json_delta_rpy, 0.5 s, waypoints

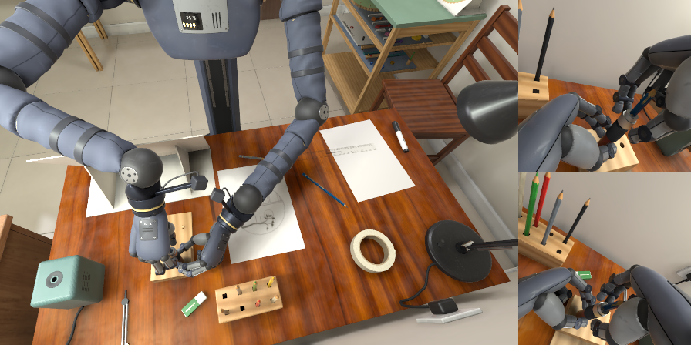R 614 -101 121, -1 -1 -100, 100 -4 -1, 26, tips 15 26 124, 24 67 125, 6 67 126, -10 40 64, -22 39 58. L 619 -96 68, 5 -90 -43, -100 -5 0, 12, tips 14 -32 124, 24 -58 125, 6 -60 125, -10 -43 56, -22 -41 51. Base. Camera 764 70 708, -50 7 -86, 9 100 3

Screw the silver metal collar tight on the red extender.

{"right": {"position": {"x": 0.8, "y": -1.3, "z": 1.1}, "rotation": {"roll": 0.9, "pitch": -0.2, "yaw": 45.5}, "grip": 0.28, "thumb": {"thumb_x": 0.2, "thumb_y": 0.1, "thumb_z": 0.0}, "index": {"index_x": 0.0, "index_y": 0.1, "index_z": 0.0}, "middle": {"middle_x": 0.0, "middle_y": 0.6, "middle_z": 0.1}, "ring": {"ring_x": 0.0, "ring_y": 0.0, "ring_z": 0.4}, "little": {"little_x": 0.1, "little_y": 0.2, "little_z": 1.3}}, "left": {"position": {"x": 0.0, "y": -0.3, "z": -0.3}, "rotation": {"roll": -0.1, "pitch": 0.0, "yaw": 0.0}, "grip": 0.00, "thumb": {"thumb_x": 2.9, "thumb_y": -19.3, "thumb_z": -6.2}, "index": {"index_x": -2.2, "index_y": 11.2, "index_z": -4.2}, "middle": {"middle_x": -0.3, "middle_y": 6.3, "middle_z": -2.3}, "ring": {"ring_x": -0.1, "ring_y": -0.3, "ring_z": -0.3}, "little": {"little_x": 0.4, "little_y": 0.0, "little_z": 0.0}}}
